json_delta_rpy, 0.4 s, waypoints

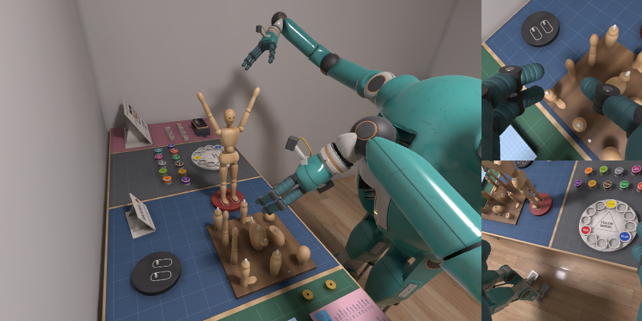R 442 -500 419, 43 61 -67, 61 -74 -28, 126, tips 0 -75 146, 12 74 147, -12 74 147. L 485 195 245, 67 -18 -72, -44 -88 -20, 32, tips 0 26 145, 12 -24 146, -12 -24 146. Base. Camera 580 623 584, -6 -87 -49, -100 5 4

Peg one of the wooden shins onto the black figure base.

{"left": {"position": {"x": 15.1, "y": 27.8, "z": -69.6}, "rotation": {"roll": 1.7, "pitch": 0.2, "yaw": 28.3}, "grip": 0.27, "thumb": {"thumb_x": 0.0, "thumb_y": -0.3, "thumb_z": -0.2}, "index": {"index_x": 0.0, "index_y": -2.2, "index_z": -0.1}, "middle": {"middle_x": 0.0, "middle_y": -2.2, "middle_z": -0.1}}, "base": {"forward": 0.0, "left": 0.1, "turn_left": 0.0}}
